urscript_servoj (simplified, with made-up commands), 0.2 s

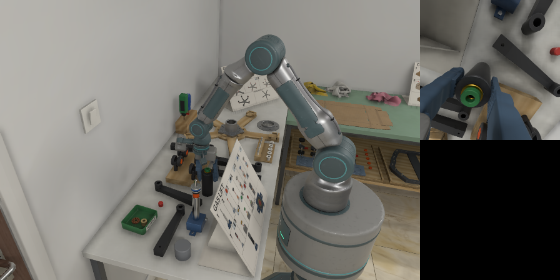R joints 25 35 114 0 30 75, 478 -207 85, 0 0 -100, 99 -16 0, 51. Torso joints 164. Base. Camera 446 853 908, 0 -86 -52, -100 -1 1
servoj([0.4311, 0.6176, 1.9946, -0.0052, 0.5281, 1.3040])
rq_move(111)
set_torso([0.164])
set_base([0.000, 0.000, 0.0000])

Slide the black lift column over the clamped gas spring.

servoj([0.4283, 0.5796, 1.9943, -0.0057, 0.5675, 1.3072])
rq_move(138)
set_base([0.000, 0.000, 0.0001])
